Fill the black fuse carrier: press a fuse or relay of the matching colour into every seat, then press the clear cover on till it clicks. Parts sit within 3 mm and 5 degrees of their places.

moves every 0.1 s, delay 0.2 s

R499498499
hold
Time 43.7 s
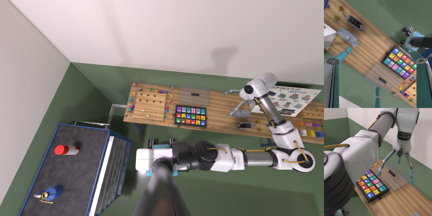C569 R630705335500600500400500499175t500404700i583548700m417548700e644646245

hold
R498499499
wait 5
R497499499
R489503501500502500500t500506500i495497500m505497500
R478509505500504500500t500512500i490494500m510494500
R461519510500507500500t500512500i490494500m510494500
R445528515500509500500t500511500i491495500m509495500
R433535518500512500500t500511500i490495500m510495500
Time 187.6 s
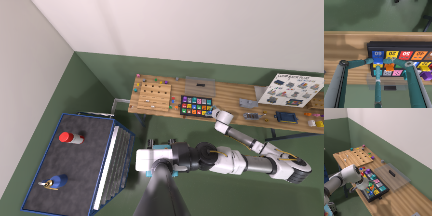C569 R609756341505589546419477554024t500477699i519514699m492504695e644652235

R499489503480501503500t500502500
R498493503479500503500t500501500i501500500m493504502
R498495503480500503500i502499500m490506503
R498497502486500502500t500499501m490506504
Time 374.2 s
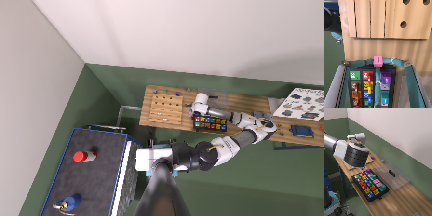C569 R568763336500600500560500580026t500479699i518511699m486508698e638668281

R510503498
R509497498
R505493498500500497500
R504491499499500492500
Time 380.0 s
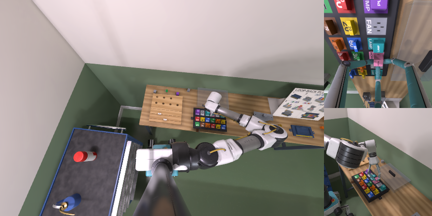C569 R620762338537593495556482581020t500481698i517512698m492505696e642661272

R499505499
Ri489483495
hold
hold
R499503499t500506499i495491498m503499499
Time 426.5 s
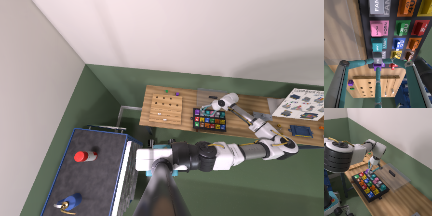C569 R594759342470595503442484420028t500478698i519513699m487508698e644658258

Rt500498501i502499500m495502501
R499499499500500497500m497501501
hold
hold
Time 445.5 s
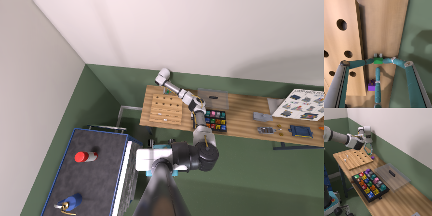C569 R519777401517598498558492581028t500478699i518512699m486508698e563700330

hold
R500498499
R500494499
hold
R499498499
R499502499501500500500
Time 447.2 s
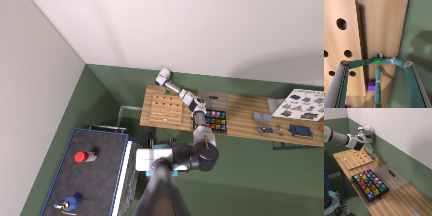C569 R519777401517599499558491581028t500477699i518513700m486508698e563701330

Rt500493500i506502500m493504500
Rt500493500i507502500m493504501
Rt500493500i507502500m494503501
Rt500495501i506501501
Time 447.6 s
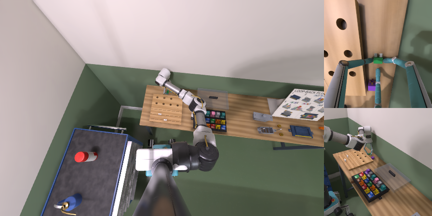C569 R519777401517598499558491581038t500473699i522514699m480512698e563701330

Rt500499501i502500501
Rt500505499i493496499m507496498
Rt500514497i482489495m518490495
Rt500521494i473484491m525485491
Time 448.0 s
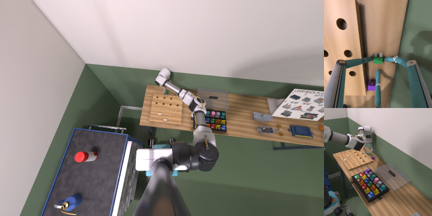C569 R519777401517599499558491581046t500469699i526515699m476514699e563701330

R499498499t500496502i507504502m491505503
Rt500493502i514503503
Rt500492503i516503503m479512506
Ri506502501m494504501
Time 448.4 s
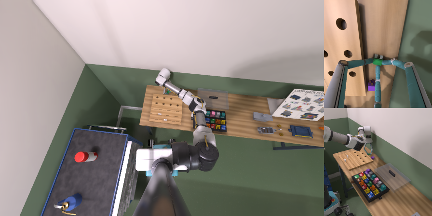C569 R519777401517598498558491581029t500475698i518513698m486508697e563701330

R499498499t500498500i501500500m502499499
R499493499t500507498i491495498m511494497
R499484499t500514496i482490495m518489495
R499471499t500520494i476487492m523487492
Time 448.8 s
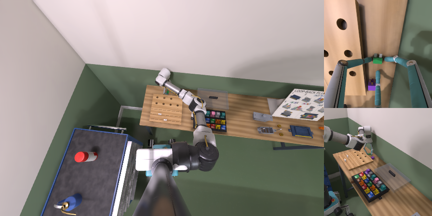C569 R519777401517598498558491581041t500472699i524513699m478513699e563701330

R500464499t500495502i506504502m492505502e507486507
R499471499
hold
hold
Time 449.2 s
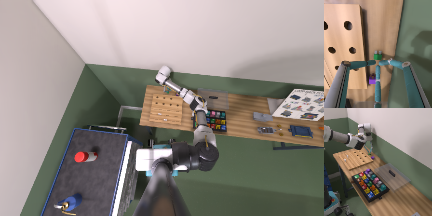C569 R519768401517599499558491581022t500480698i514508697m487508697e565698331

Rt500499500
hold
R499494499
R500487499
R499491499
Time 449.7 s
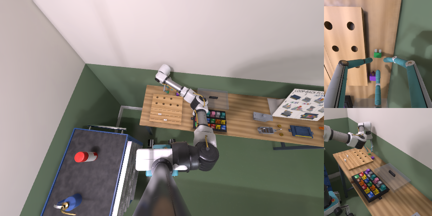C569 R519766401517598499558491581041t500473700i523513699m477513699e566696332

R500503498
R499511498
hold
hold
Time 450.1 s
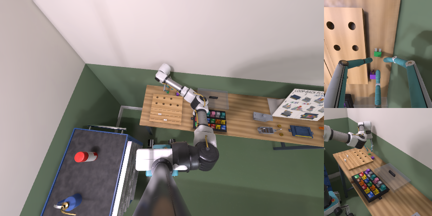C569 R519765401517598498558491581041t500473700i523513699m477513699e566696332

hold
hold
R500506498500502500500t500499500i501501500m499501500
R500513497500504500500
R501520496500506500500
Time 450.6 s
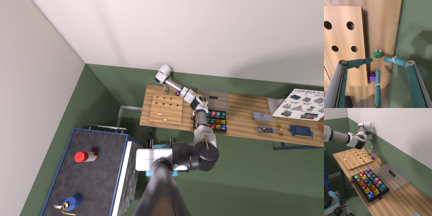C569 R519767401517598498558491581041t500473700i523513699m477513699e566697331

R501523496500506500500
R501522497500505500500
R500519498
R500512498
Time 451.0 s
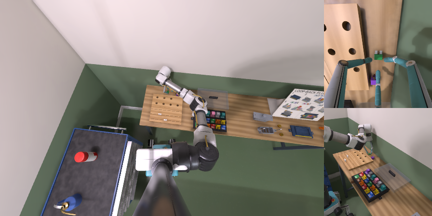C569 R519773400517599497563491578043t500472700i524514699m476514699e564700330

hold
hold
Rt500503500i498498500m501499500
Rt500505500i497497500m503498500
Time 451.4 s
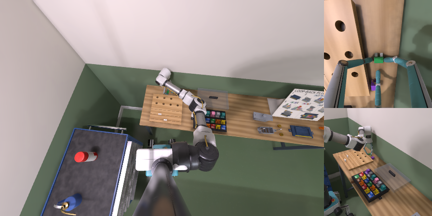C569 R520777400517599497564492576043t500473699i524514699m476514699e564701330

R500501499
Rt500504500i497498500m503498500
Ri497498500m503498500
Ri499499500m501499500
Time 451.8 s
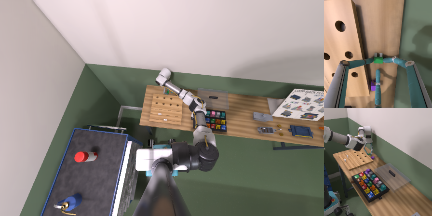C569 R520777400516599497564492576036t500477699i521513699m479513699e564701330

Rt500504499i496497499m504498499
Rm503498499
Rt500504499i496496499m503498499
hold
R500500499
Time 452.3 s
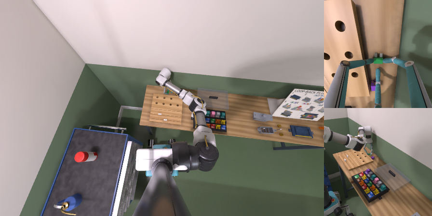C569 R520777400516599497564492576030t500479699i520512699m483510698e564701329

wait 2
R500496499
R500493499
R500496499
R499500499
R499503499
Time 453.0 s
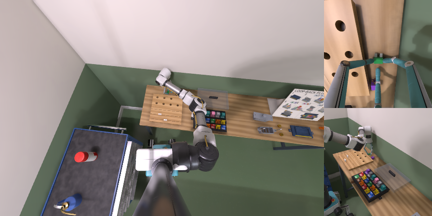C569 R520776400517599497564492576029t500479699i520512699m484509698e564701329

R499502499
hold
hold
hold
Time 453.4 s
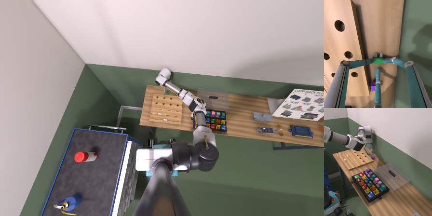C569 R520777400517599497564492576029t500479699i519512699m484509698e564701329

hold
R500500499
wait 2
Rt500502500i498498500
Rt500501500i500500501
Rt500499500i501501500m499501500
Rt500498500i502501500m498501500
Rt500497500i503501500m497502500
Rt500496500i503501500m497502500
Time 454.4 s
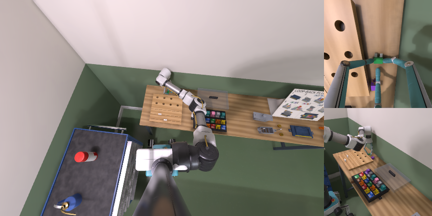C569 R520777400517599497564492576030t500478699i520513699m484509698e564701329

Rt500492501i507503501m494503501
Rt500491501i508504501m494503501
Rt500491501i509504501m495503501
Ri507503501
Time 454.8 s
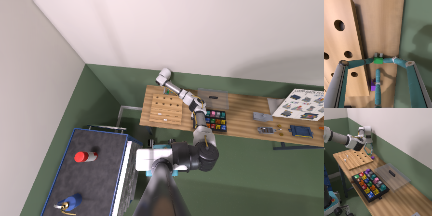C569 R520777400517599497564492576037t500475699i522514699m480512698e564701329

Rt500495501i506502501
Rt500498501i502500501
Rt500503499i496497499m505497499
Rt500510498i488492497m512493497
Rt500516496i481488495m519489495
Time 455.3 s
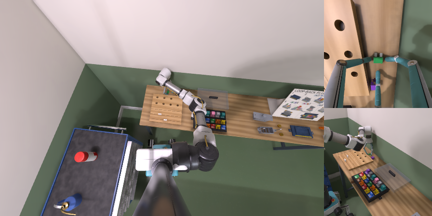C569 R520777400517599497564492576048t500469699i527516699m475515699e564701330

Rt500510498i487492497m510494497
Rt500492502i509504503m487507503
R499498498t500490503i513504504
Rt500489503i514504503
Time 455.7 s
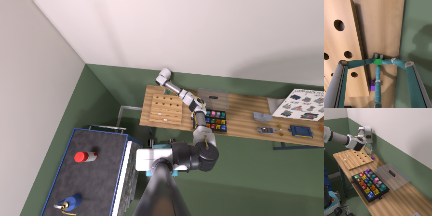C569 R520777400517599497564492576023t500478697i516512697m491505695e564701329

Rt500492502i510503502
R499500499t500499500i502500500m501500500
R499494499t500507498i491495498m508496498
R499485499t500515496i481489495m516491496e504493504
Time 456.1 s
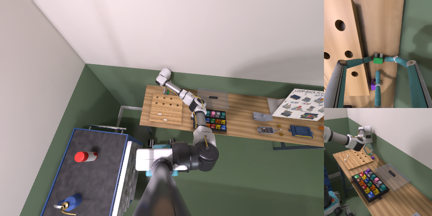C569 R520777400517599497564491576048t500469700i527515700m474515699e564701330

R500471499t500521494i474485491m523487492e507488506
R500463499t500495502i507504502m493504503e507485507
R499471498m485508505
hold
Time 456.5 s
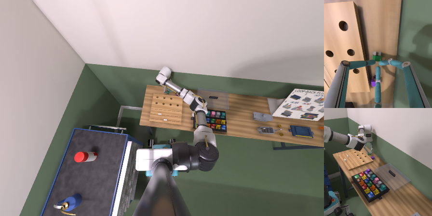C569 R520770400517599497564491576010t500485696i507504694m491505695e566698330

hold
Rm499501500
hold
R499493499
R499487499
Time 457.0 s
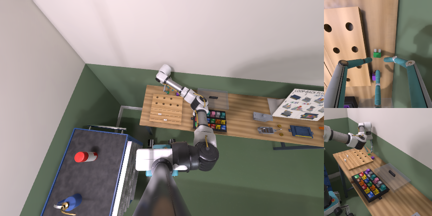C569 R520766400517599497564491576043t500472700i524514700m476514700e566697331

R499491499
R499503499
R499511498
hold
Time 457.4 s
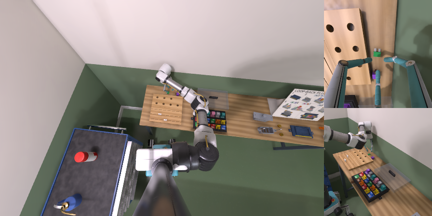C569 R520764400517599497564491576043t500472700i524514700m476514700e567696331

hold
hold
hold
R499505498500503500500
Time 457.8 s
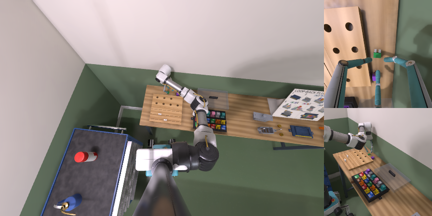C569 R520767400517599497564492576043t500472700i524514700m476514700e566698331

R500512497500505500500
R500519495500507500500
R500522495501506499500
R500521496501505499500
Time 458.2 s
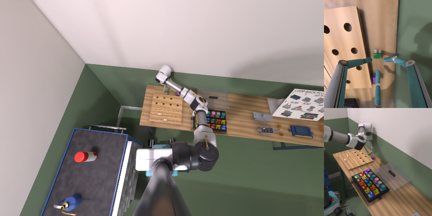C569 R520770399517599496567492574043t500472700i524514700m476514700e565699330

R500519497
R500512498
hold
hold
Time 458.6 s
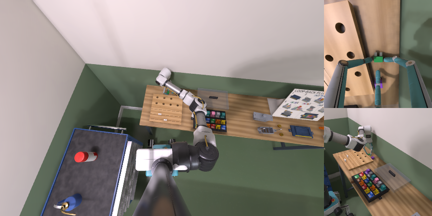C569 R520777398517598496570491571043t500472700i524514700m476514700e564702329

R499501499t500499500
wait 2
Rt500505500i496498500m504497500
R500501499
Ri496497500m504498500
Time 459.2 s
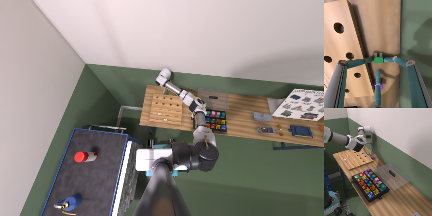C569 R520777399517598496570491571041t500473699i523514699m477513700e564702329

hold
Rt500504499i495496499m506497499
hold
Rt500505499i495497499
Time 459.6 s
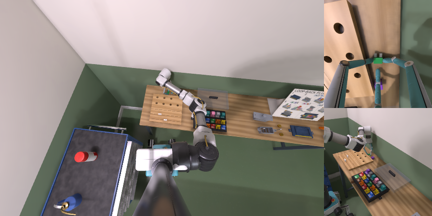C569 R520777399517598496570491571033t500477699i520512699m481511699e564702329

Rm502499499
hold
Ri497495499
hold
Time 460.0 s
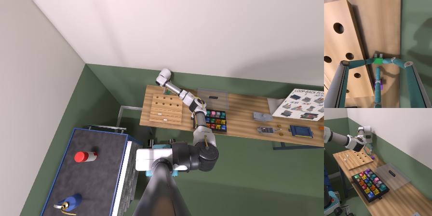C569 R520777399517598496570491571027t500478699i518512699m486508698e564702329

hold
R500496498
R500493498
R500496498
R499500499
R499503499
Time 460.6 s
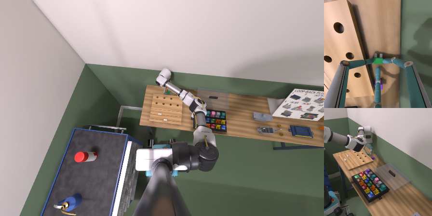C569 R520776398517598496570491570027t500478699i518512699m486508698e565702329

hold
hold
hold
Rt500502500i498497499
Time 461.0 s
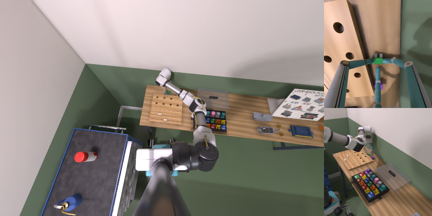C569 R520777398517598496570491570027t500478699i518512699m486508698e564702329

Rt500500499i499500500
Rt500499500i501500500m499501500
Rt500498500i502501500m498501500
Rt500498500i503501500m497501500
Rt500497500i503501500m497502500
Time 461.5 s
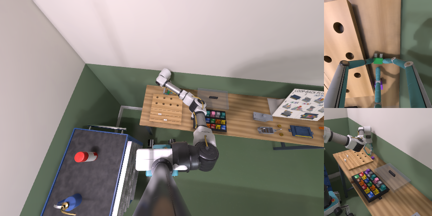C569 R520777398517598496570491571028t500477699i518513699m486508698e564702329

Rt500492500i507503500m492505500
Rt500492500i508503500m492505501
Rt500492501i508502501
Rt500495501i506501501m497502501
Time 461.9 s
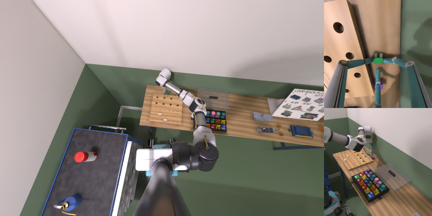C569 R520777398517598496570491571036t500474699i522514699m481511698e564702329

Rt500499500i500499500m501499500
Rt500507499i490494498m509495498
Rt500514497i482490495m517490495
Rt500517496i479488494m518489494
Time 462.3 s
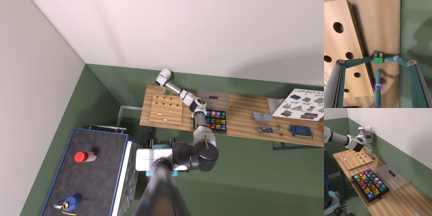C569 R520777399517598496570491570047t500469699i526515699m476514699e564702329

Rt500494502i509505503m489506503
Rt500491502i514504503m483510505
Rt500491502i516504503
Rt500493502i508502501
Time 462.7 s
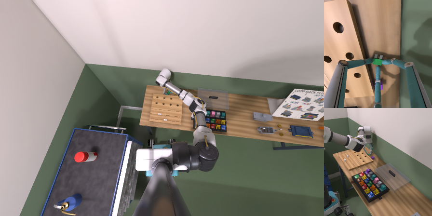C569 R520777398517598496570491570039t500473699i522514699m479512699e564702329

R499498498t500500501i501500501m501500500
R499490497t500508498i489494497m510494497
R499481491500499501500t500518495i476487493m522487493e512495501
R500472473500495503500t500501500i500500501m498501501e530499494
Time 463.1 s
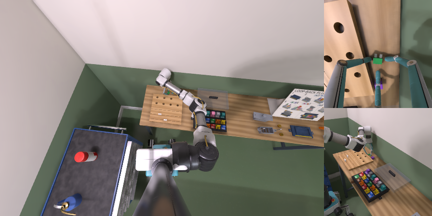C569 R520776398517598496570491571042t500472699i525514699m478513699e564702329

R500468452500491506500t500493502i509505503e551499487
R501472444500489506500e554498484
R501482459e538496489
hold
